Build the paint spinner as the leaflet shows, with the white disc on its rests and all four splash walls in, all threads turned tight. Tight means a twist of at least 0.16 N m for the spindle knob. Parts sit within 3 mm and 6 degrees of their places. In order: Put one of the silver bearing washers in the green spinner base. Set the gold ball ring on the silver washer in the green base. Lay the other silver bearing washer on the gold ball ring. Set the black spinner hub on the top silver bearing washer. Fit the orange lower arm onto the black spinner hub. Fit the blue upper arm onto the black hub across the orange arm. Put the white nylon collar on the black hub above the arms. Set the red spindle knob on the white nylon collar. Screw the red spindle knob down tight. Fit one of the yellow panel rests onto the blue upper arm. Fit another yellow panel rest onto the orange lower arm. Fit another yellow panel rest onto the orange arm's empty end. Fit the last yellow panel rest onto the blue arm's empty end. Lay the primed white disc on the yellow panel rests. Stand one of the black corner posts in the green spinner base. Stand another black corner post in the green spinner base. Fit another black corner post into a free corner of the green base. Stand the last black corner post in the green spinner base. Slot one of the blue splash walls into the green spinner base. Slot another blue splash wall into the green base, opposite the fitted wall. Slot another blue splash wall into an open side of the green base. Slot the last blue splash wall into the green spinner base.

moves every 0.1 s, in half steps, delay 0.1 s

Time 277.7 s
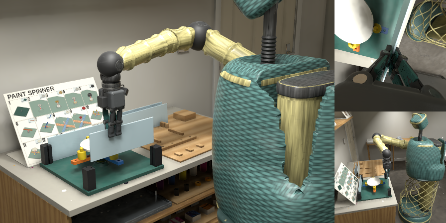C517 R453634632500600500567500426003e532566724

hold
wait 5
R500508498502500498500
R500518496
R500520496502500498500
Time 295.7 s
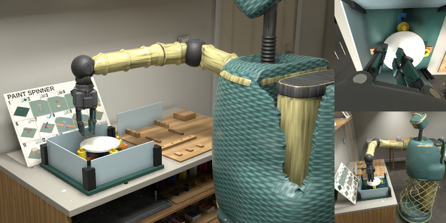C517 R426642667499600500593501537024e529583727

R541500622500540498500
R541500620500540498500
R541500622500540498500e570504548
R541498622500540498500e568508544
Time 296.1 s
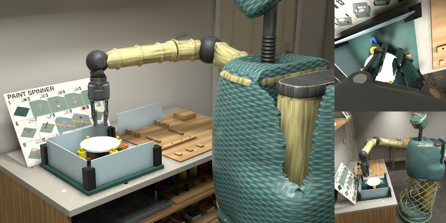C517 R435642693500600499600500508024e545583739

R541500622500540496500
R541500620500540496500
R539500620502540498500
R539498620502540498500
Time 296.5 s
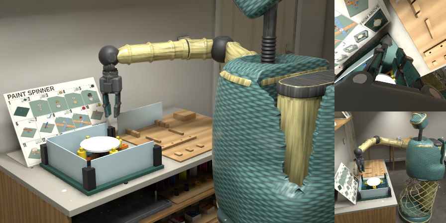C517 R444642720501600498597499477024e559584748

R541498620502540498500
R541500620502540498500
R541502620502538498500
R538506616502538498500e540508515
